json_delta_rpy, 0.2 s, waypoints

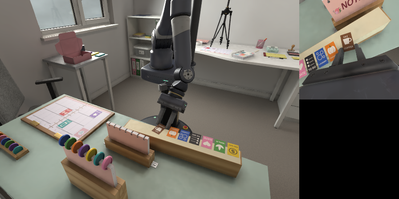R 510 224 855, 64 -11 -76, -17 -99 0, 36. Base. Camera 977 420 1293, -74 -41 -53, -48 88 -1

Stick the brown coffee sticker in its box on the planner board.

{"arm": {"position": {"x": 0.2, "y": 0.0, "z": 0.3}, "rotation": {"roll": 0.0, "pitch": 0.1, "yaw": 0.0}, "grip": 0.24}, "base": {"forward": 0.0, "left": 0.1, "turn_left": 0.0}}
